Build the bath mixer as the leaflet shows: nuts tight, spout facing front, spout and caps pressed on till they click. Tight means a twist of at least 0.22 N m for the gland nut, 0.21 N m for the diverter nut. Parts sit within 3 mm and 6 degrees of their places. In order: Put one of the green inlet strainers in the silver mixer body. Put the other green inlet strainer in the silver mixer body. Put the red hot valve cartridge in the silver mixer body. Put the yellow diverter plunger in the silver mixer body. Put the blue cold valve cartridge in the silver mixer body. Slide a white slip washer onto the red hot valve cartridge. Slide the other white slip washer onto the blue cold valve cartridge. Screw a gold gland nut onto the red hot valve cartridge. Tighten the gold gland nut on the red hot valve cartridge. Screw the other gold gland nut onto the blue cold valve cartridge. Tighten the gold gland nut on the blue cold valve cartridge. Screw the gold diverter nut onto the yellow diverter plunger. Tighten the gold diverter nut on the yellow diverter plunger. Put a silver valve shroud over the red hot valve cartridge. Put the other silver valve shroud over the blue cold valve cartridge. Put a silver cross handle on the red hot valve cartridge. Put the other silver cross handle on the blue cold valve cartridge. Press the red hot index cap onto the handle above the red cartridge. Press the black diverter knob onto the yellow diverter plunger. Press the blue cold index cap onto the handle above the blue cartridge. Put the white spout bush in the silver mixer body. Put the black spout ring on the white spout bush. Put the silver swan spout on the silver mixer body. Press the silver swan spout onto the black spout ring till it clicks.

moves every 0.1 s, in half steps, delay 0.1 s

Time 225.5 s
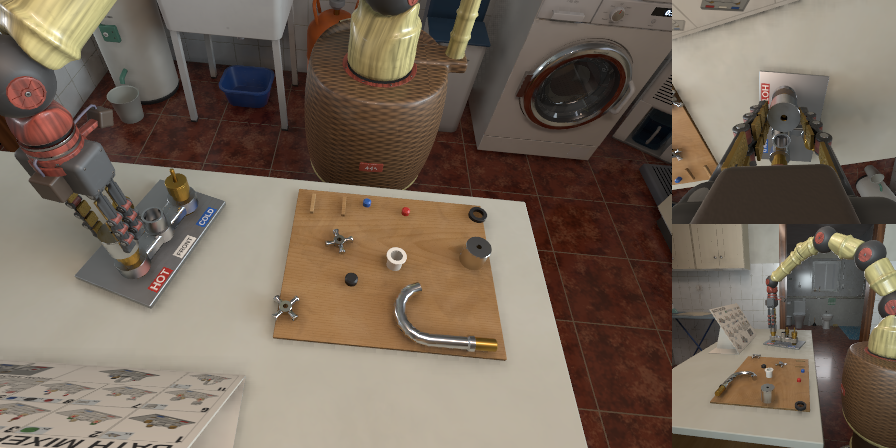C553 R420637345500600501403500523046e482523417

R502508504
R501506502
R503506501
R503506501
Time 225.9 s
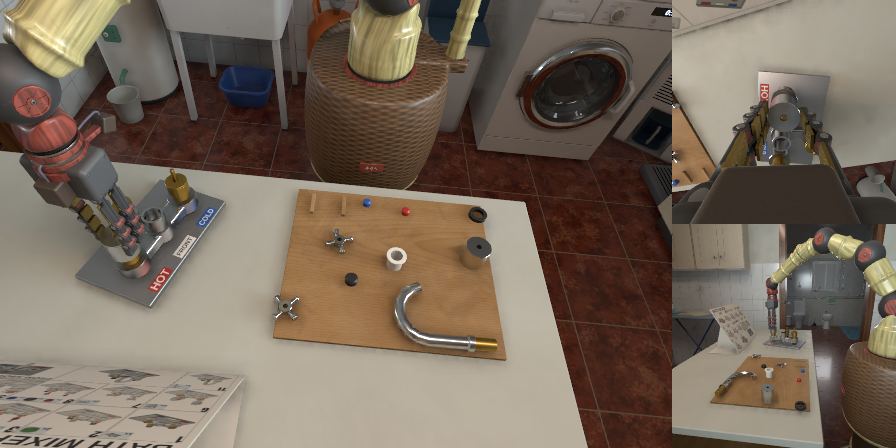C553 R420640345501600501403500523046e481525417

R504506503498500501500
R502506504
R502506504
R501506502
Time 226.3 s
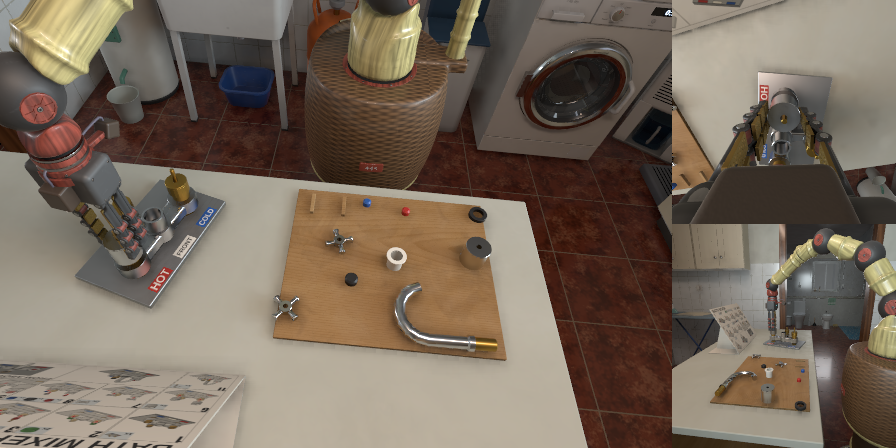C553 R420642345500600500403500523046e481525416

R503508501
R503506501
R504506503
R502502504
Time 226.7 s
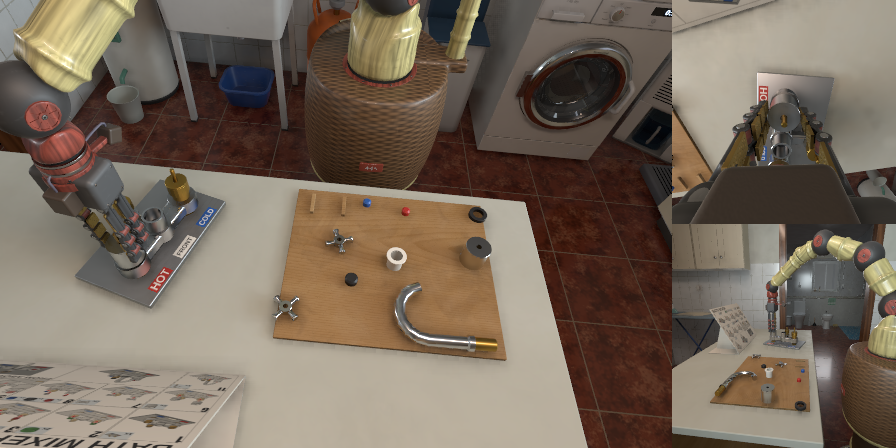C553 R420645345500600501403500523046e480526416

R502500504
hold
hold
R501496502
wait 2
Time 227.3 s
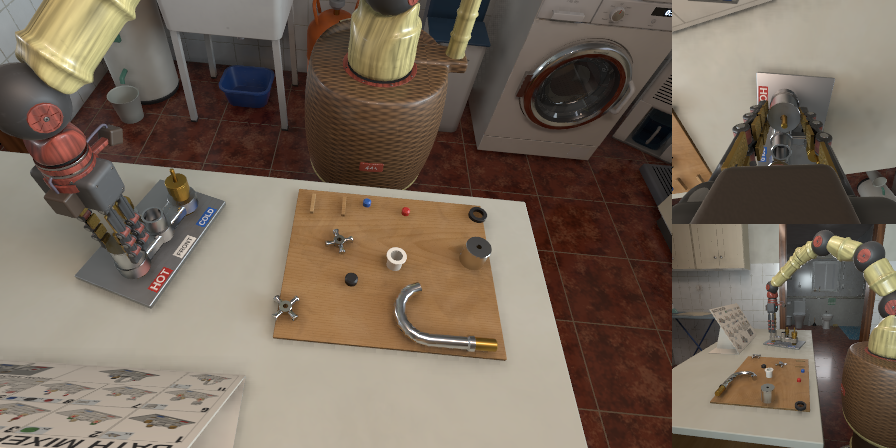C553 R420645345500600500403500523046e480527416

hold
R504496503500500500511
hold
hold
hold
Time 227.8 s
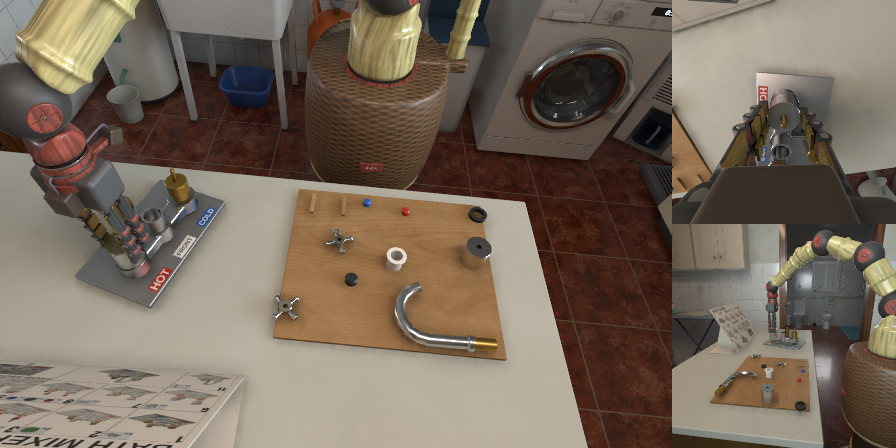C553 R420645345500600501403500523047e480527416

hold
hold
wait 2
R501482502
R504466503
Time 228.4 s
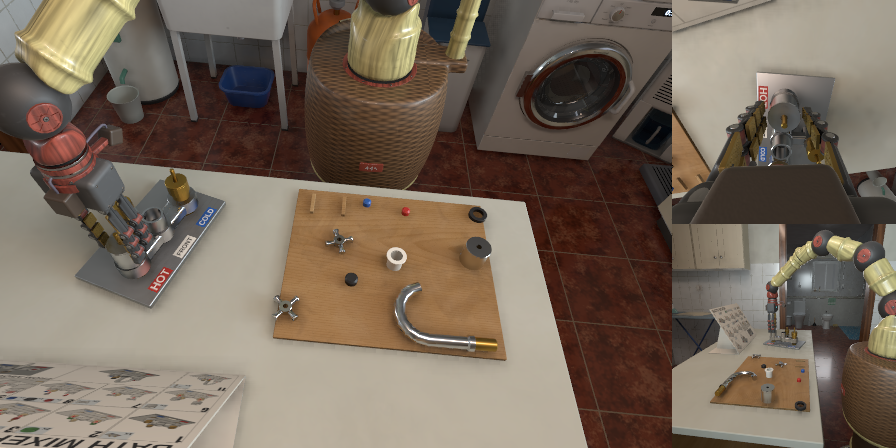C553 R420645345500600501403500523057e480527416

R514440501
R531426503500500500503
R560434506500500500503
R587458509500500500503
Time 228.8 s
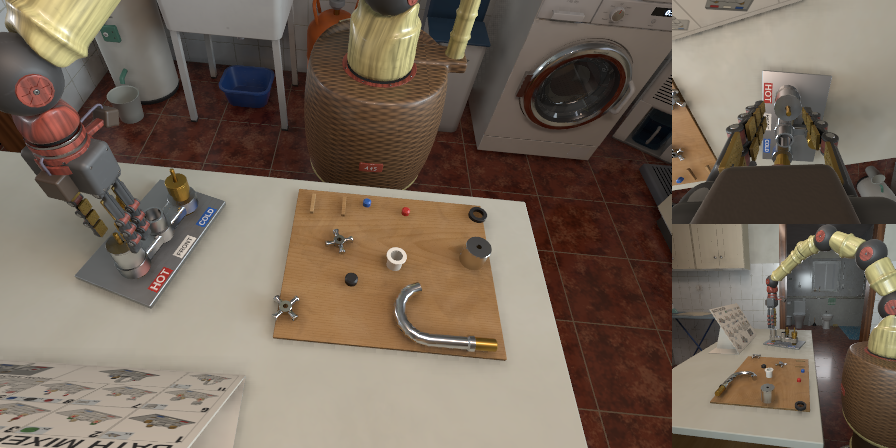C553 R422637345500600500403500523057e484521419

R610484510502500499503
R626500509502500499503
R632508512502500499503
R632508512499500498503
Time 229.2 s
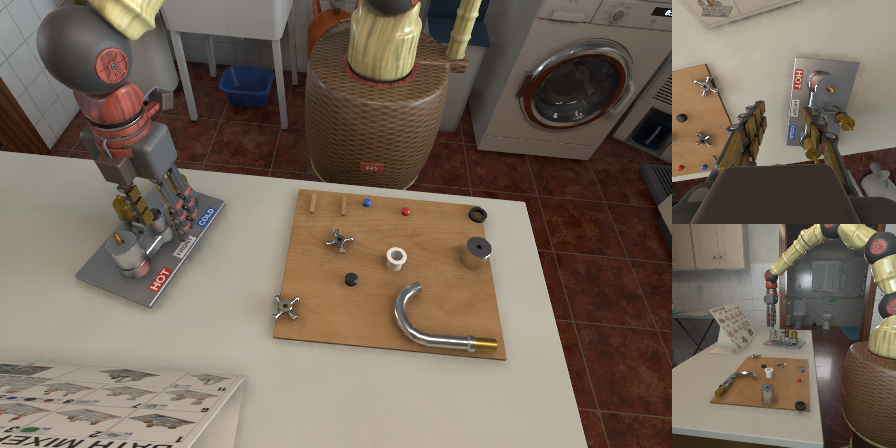C553 R446630347500600501403500523057e497511423

R632508512499500498503
R632508512
R632506512
R632508512
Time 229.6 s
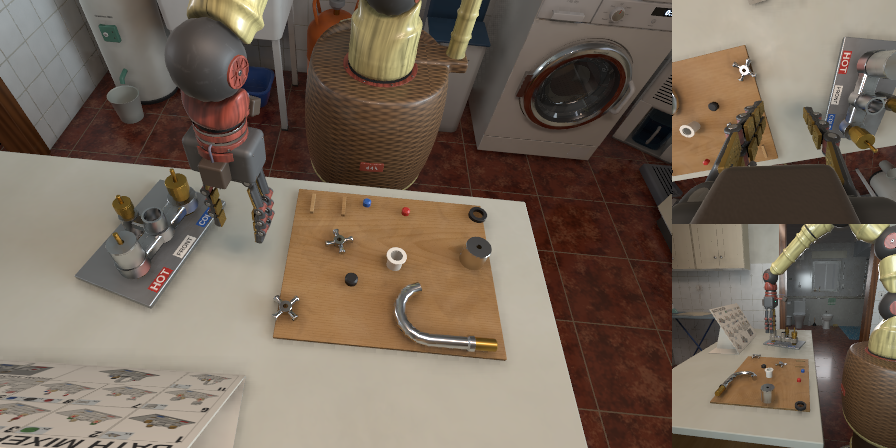C553 R471632349499600500403499523060e511505428

R631508510
R634510511
R632508512
R631508510
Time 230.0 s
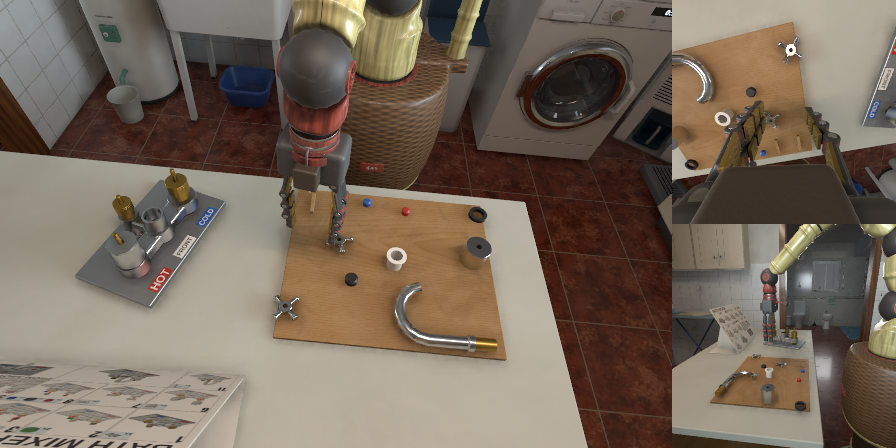C553 R503635352499600500403499523060e523501431

R631508510
R631510510
R631508510
R631508510
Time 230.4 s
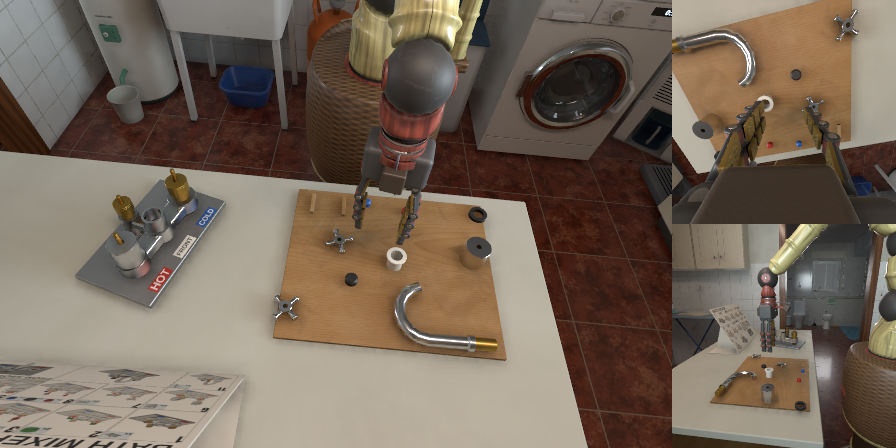C553 R528637354499600501403499523060e534500433

R629508511
R625508511
R612506509
R595508507
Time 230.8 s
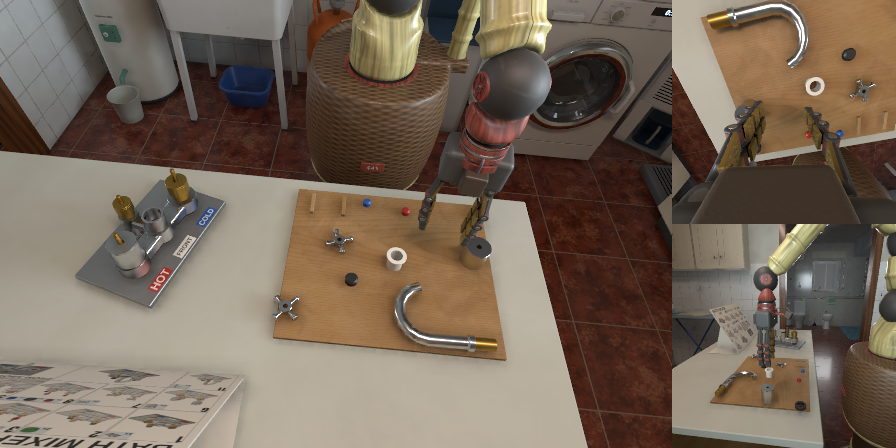C553 R560640357499600500403499523060e545501433

R574514505
R550520504
R524522503
R505520502
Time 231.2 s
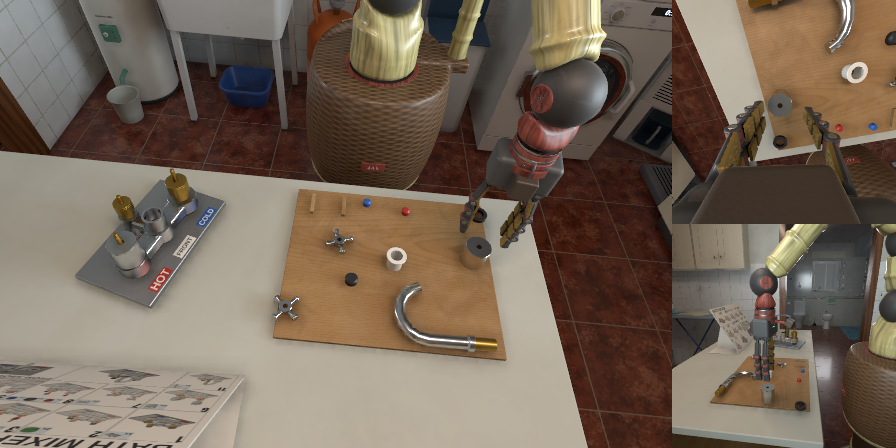C553 R577644358499600500403499523060e552503431

R500510500
hold
hold
hold
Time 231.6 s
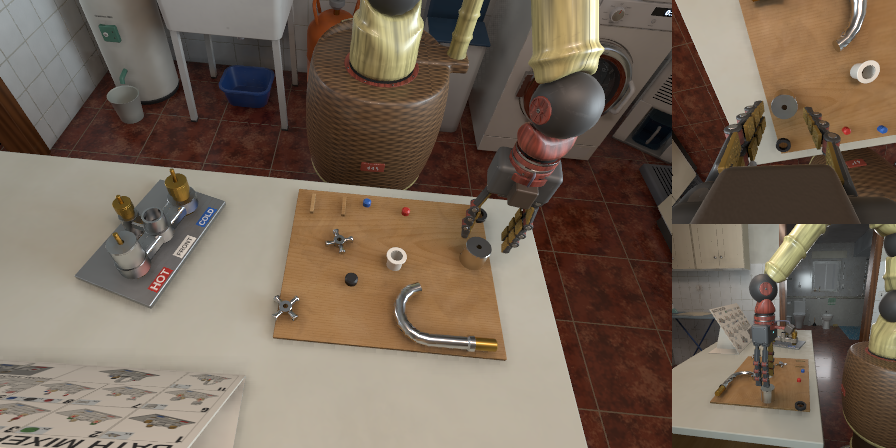C553 R578647358500600501403500523060e553505429

hold
R496496502
R494498501
hold
hold
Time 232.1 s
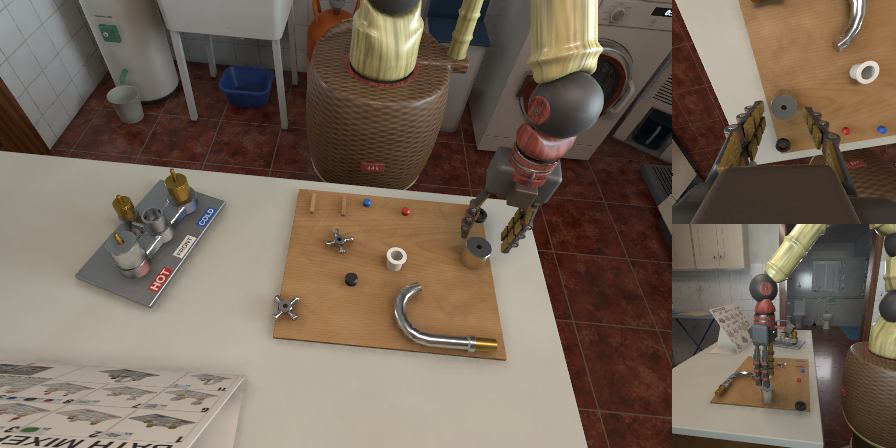C553 R577647358500600500403500523060e553505429

hold
R497506504
R497516504
R497526504
R499528503
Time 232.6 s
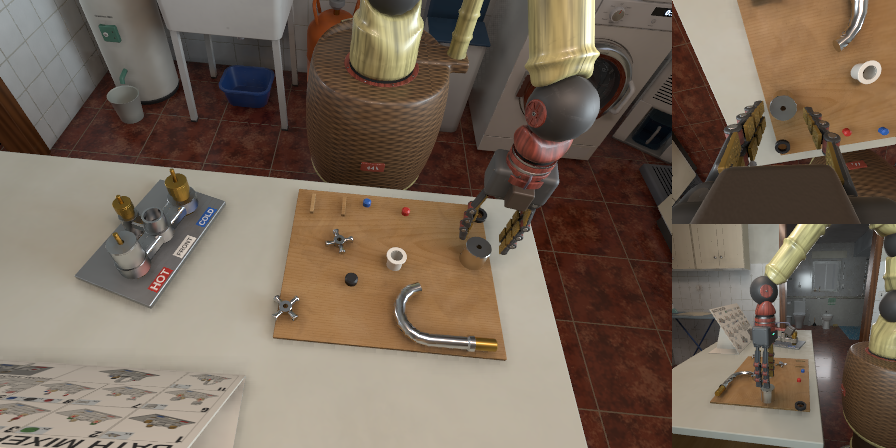C553 R577649358500600501403500523060e553506428

R499530503
R499528503
R499522503
R499512503
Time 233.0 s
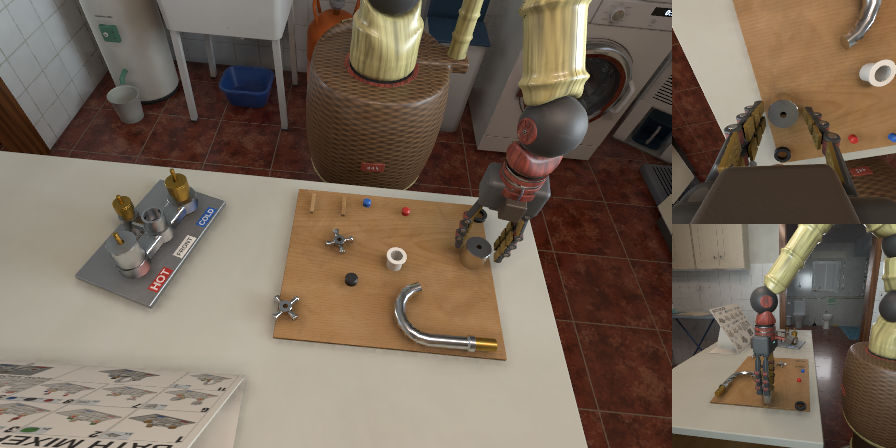C553 R577656358500600501403500523060e554509424

hold
hold
R498496501499500498479
hold
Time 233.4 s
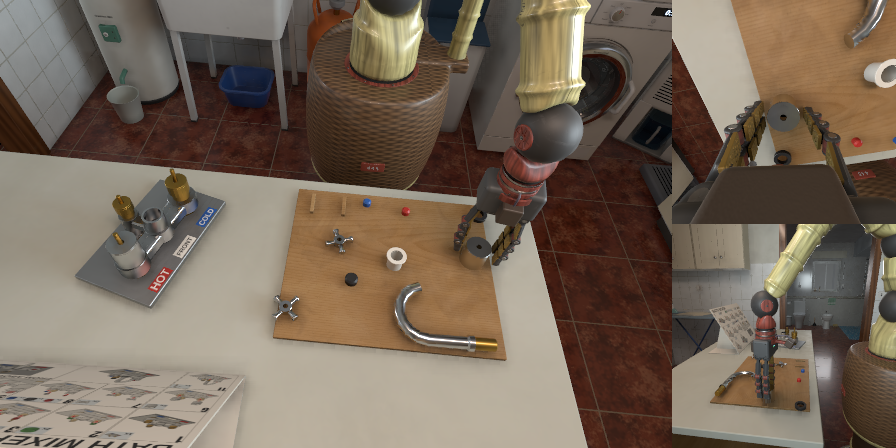C553 R577658358500600501403500523060e555510423

hold
hold
hold
hold
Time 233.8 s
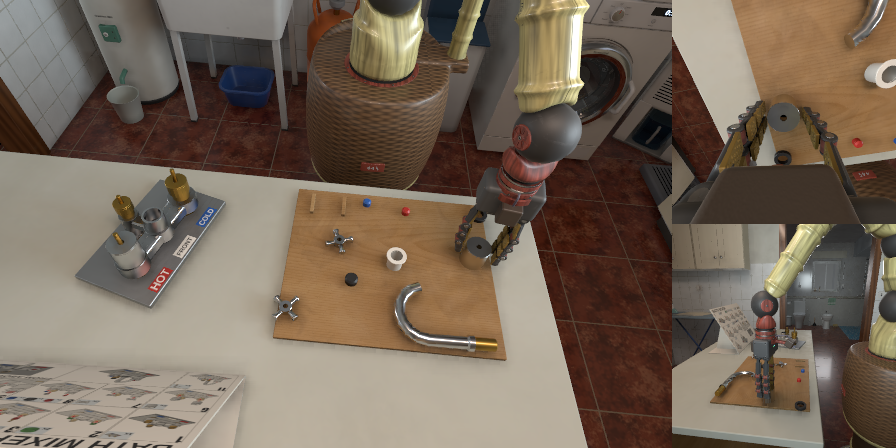C553 R577658358501600500403501523052e554510423

hold
hold
R497496504500500500492
hold
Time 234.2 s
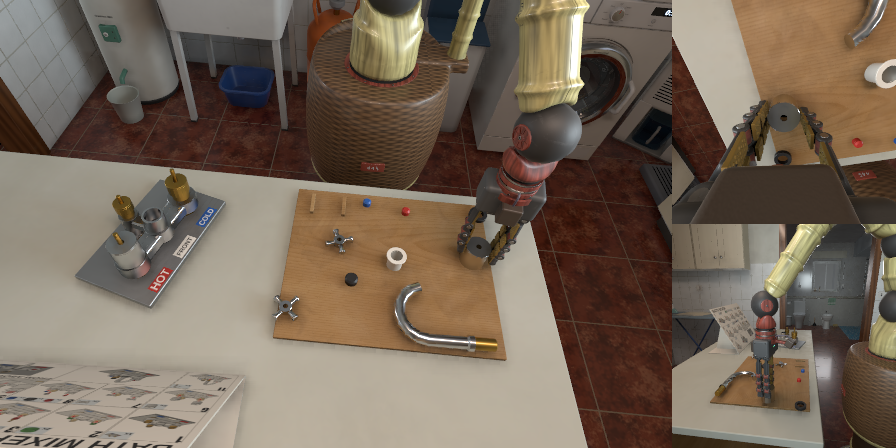C553 R577658358501600500403501523046e554510423

hold
hold
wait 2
R496482502
R490466503
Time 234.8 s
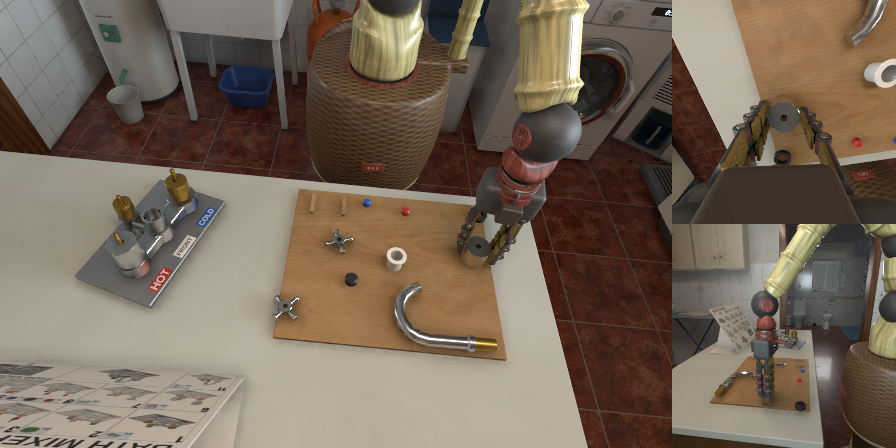C553 R577658359501600501403501523046e554510423

R471454505
R445452512
R413458516
R388466520
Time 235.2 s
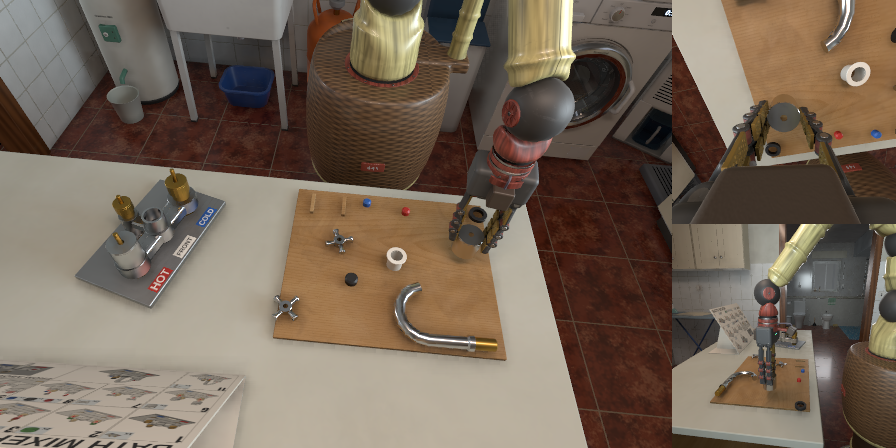C553 R569649360501600500403501523046e550505429

R376472523
R374472524
R374470524
R374470524
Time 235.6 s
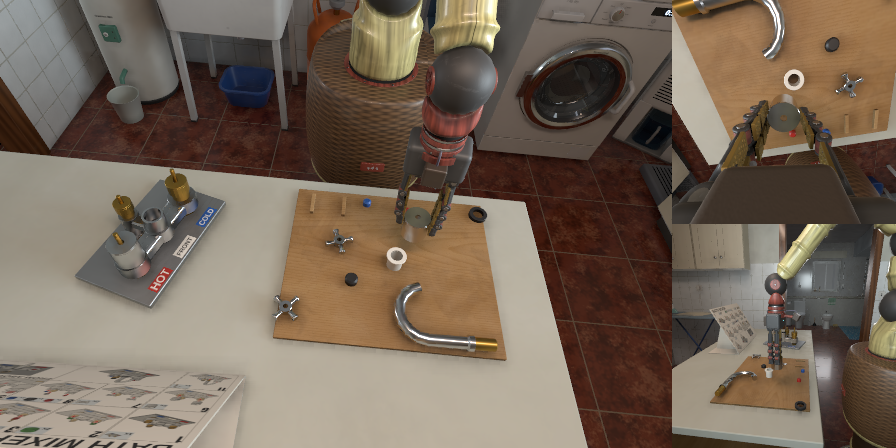C553 R542643364502600500403502523046e539500436

R374470524
R373470522
R373470522
R371470523
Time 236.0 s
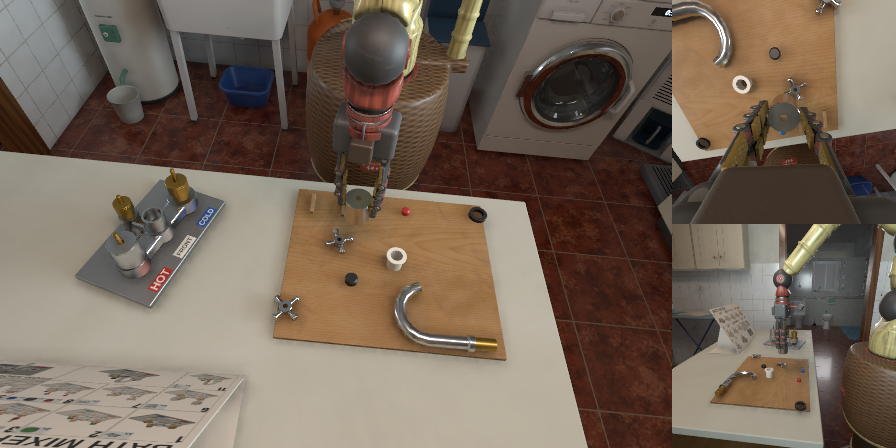C553 R515637368502600500403502523046e529497443

R371470523
R373470522
R374470524
R374470524
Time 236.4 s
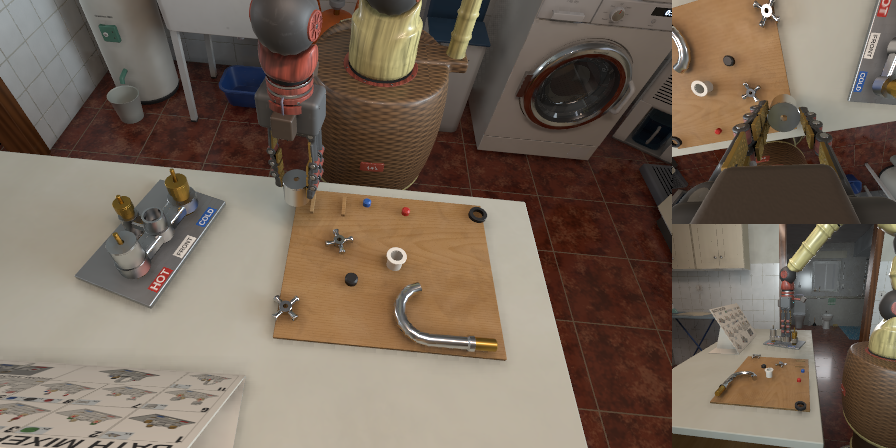C553 R488631373502600500403502523046e521496446

R373472522
R373472522
R376470523
R382472522
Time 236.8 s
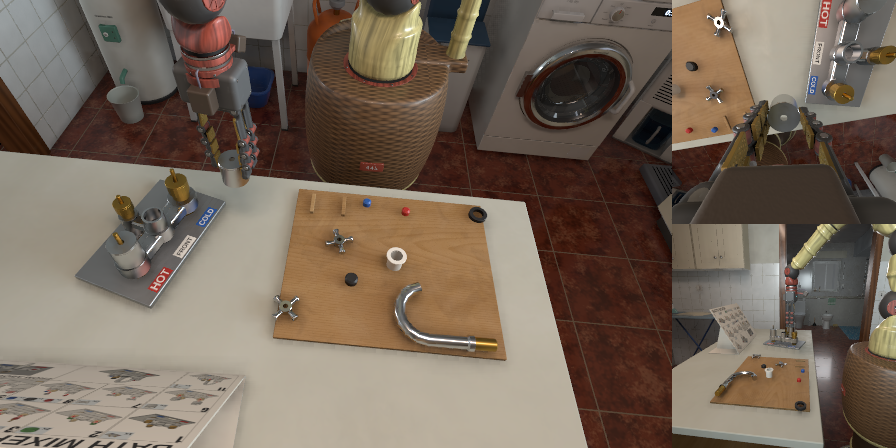C553 R460625377502600500403502523046e512496446

R396474518
R411480517
R432486513
R452492508
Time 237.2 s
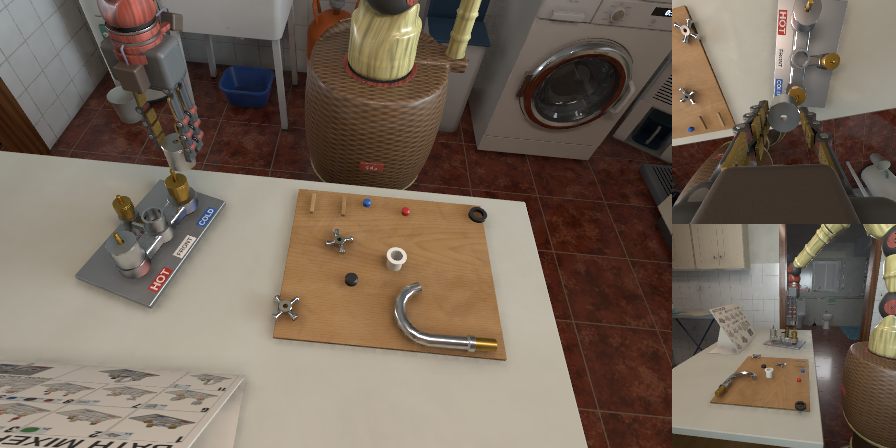C553 R439621381502600500403502523046e502499445

R475504505
R492510502
R499508503
R502500504
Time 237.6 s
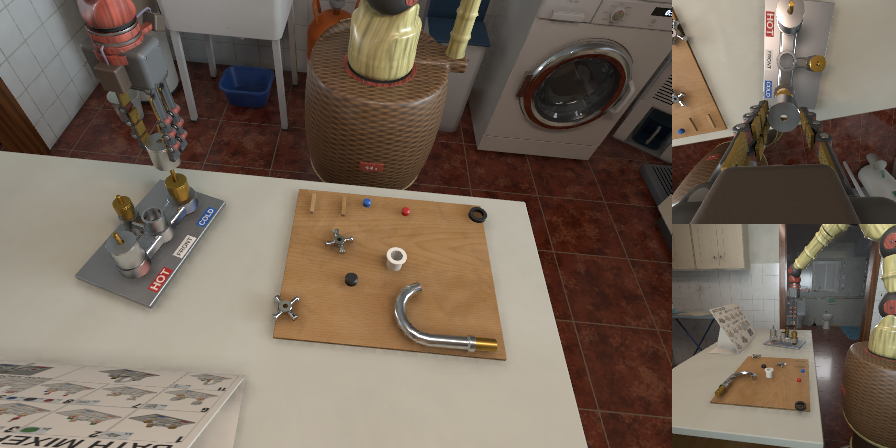C553 R433622381501600501403501523046e498500444

hold
hold
hold
hold
R505496502
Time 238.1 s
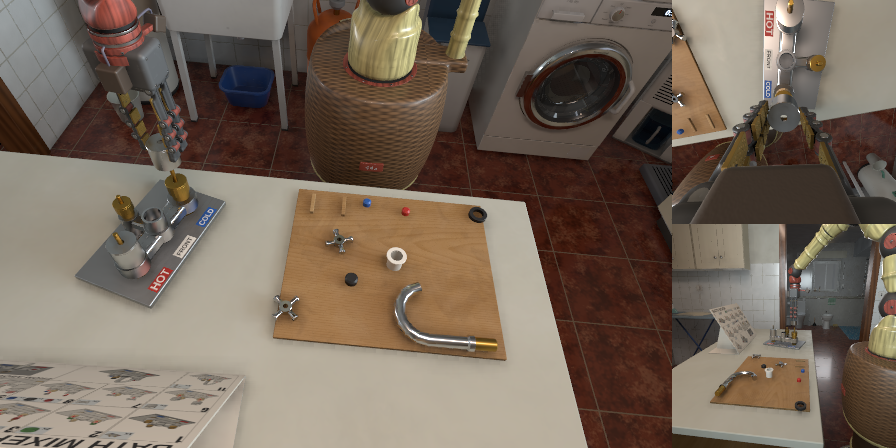C553 R433622381501600500403501523046e498501444

hold
hold
hold
R503510501
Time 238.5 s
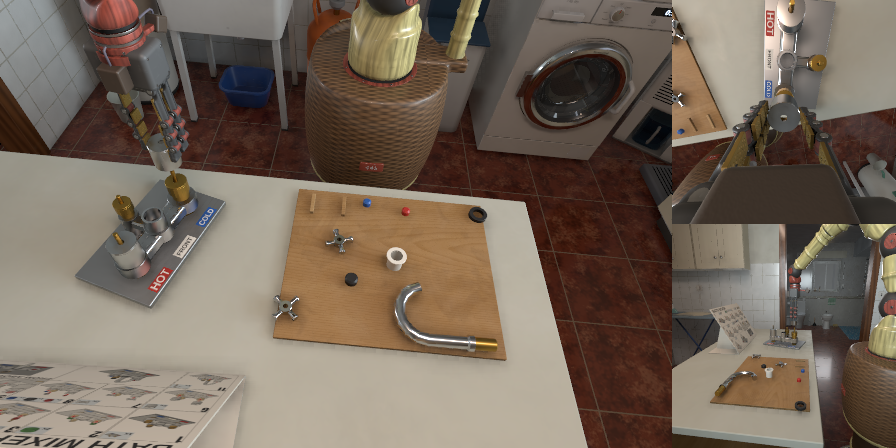C553 R434622381501600500403501523046e498500444

R501524502
R502538504
R501540502
R504532503
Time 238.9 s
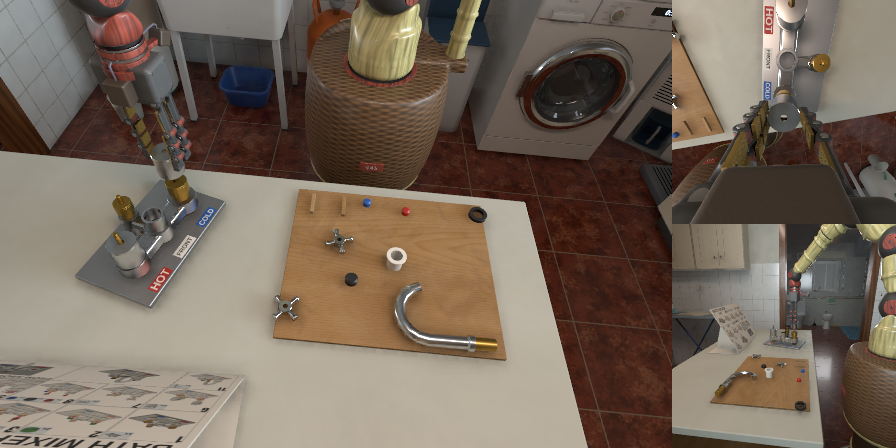C553 R434629381501600501403501523046e496502442

R504518503
R504506503
hold
hold
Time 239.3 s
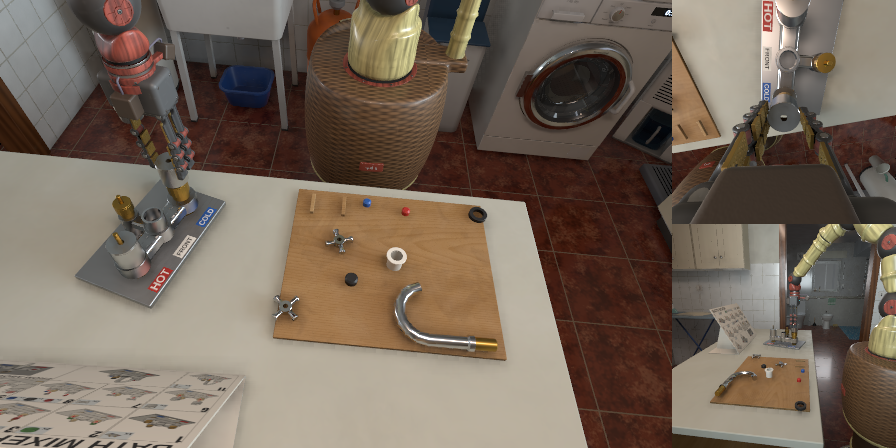C553 R434633381501600500403501523046e495504441

hold
R501498502
R501500502
R501502502
R501506502
R501508502
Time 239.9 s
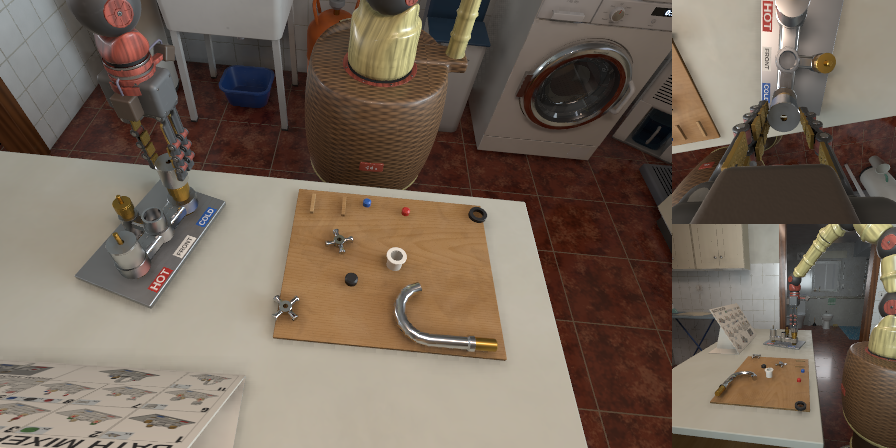C553 R434634381501600500403501523046e494504440

R504506503
R504506503
R504506503
R501508502
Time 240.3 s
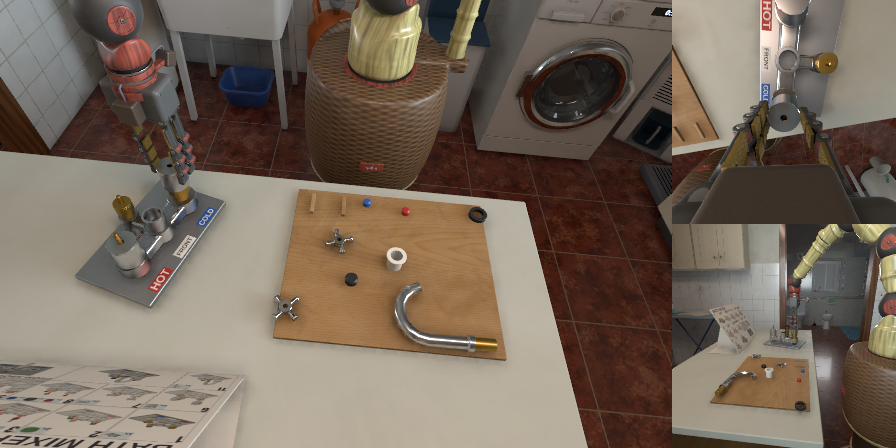C553 R434637381501600500403501523046e494505440

R501506502
R501506502
R504506503
R504508503
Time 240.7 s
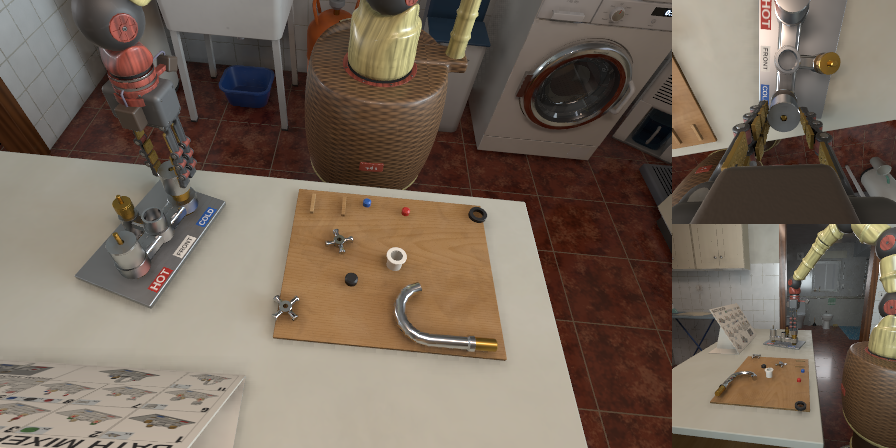C553 R433639381501600501403501523046e493506439

R504508503
R501508502
R501508502
R501506502
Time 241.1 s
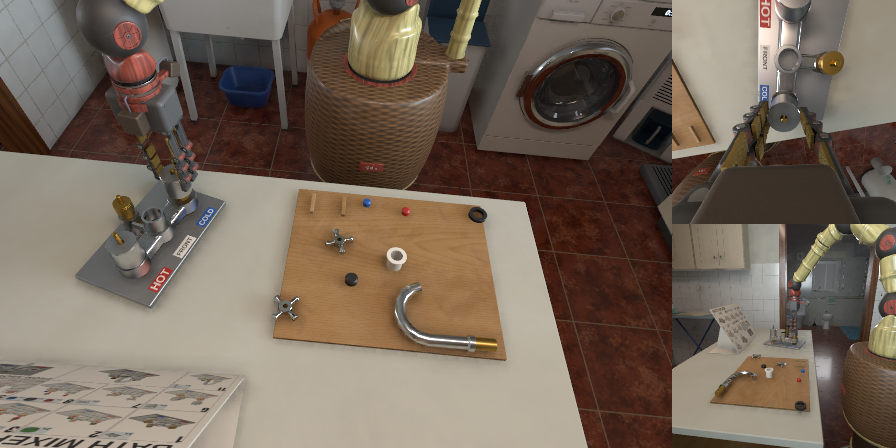C553 R434641381501600500403501523046e492507438

R504506503
R504506503
R502508504
R501506502
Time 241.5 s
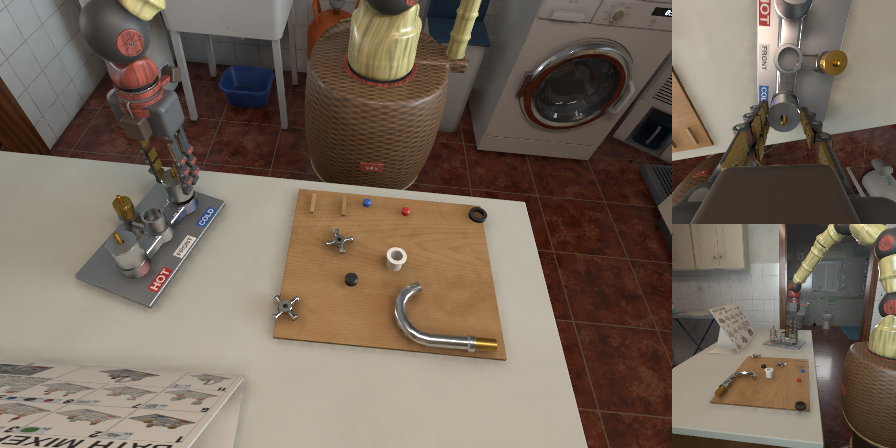C553 R434644381501600500403501523046e491508437

R501506502
hold
hold
R501496502
hold
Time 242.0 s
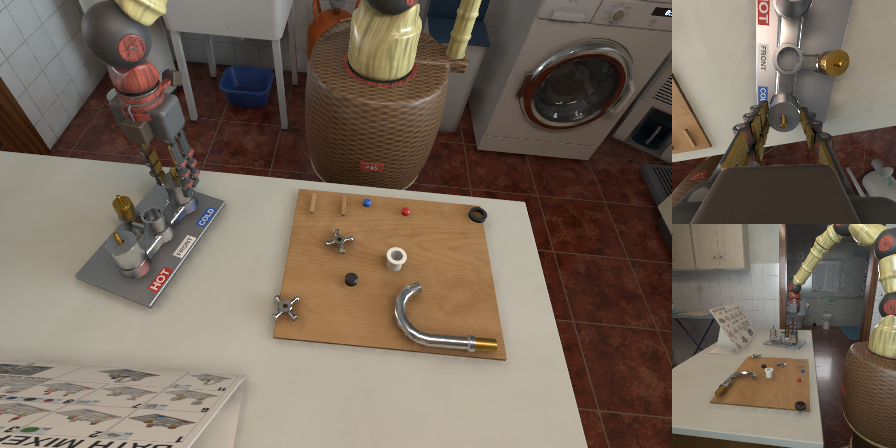C553 R433645381501600500403501523046e491509437

hold
R504496503
R504496503500500500511
hold
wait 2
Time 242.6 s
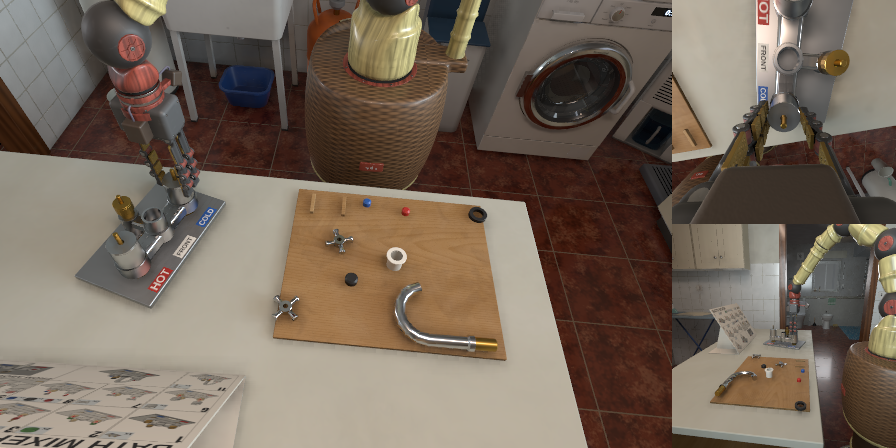C553 R434645382501600501403501523047e491509437

hold
hold
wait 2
R503486501
R504470500
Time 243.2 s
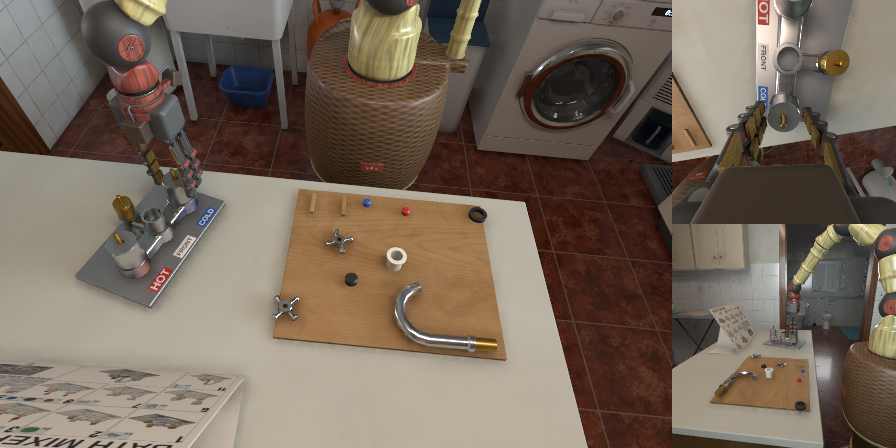C553 R434645381501600501403501523057e491509437

R509446495
R517434486501500502495
R535444469500498500500
R552468453500496500500
